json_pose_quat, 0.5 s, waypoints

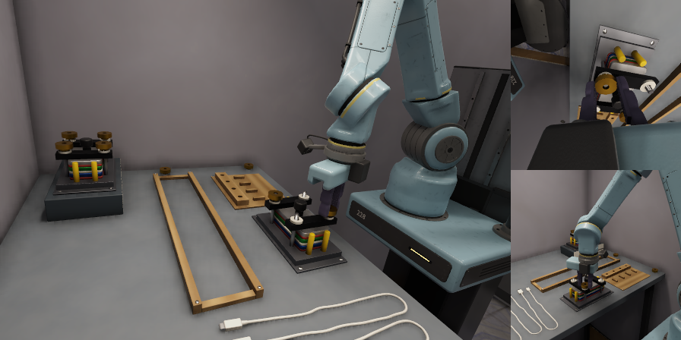R 414 83 88, 0 0 -100, 91 41 0, 27. Camera 769 461 318, -42 -84 -34, -91 41 11
{"arm": {"position": [0.414, 0.083, 0.088], "rotation": [0.002, -0.543, -0.840, 0.000], "gripper": 0.027}}

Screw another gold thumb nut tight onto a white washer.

{"arm": {"position": [0.415, 0.097, 0.088], "rotation": [0.002, -0.907, -0.421, 0.000], "gripper": 0.018}}
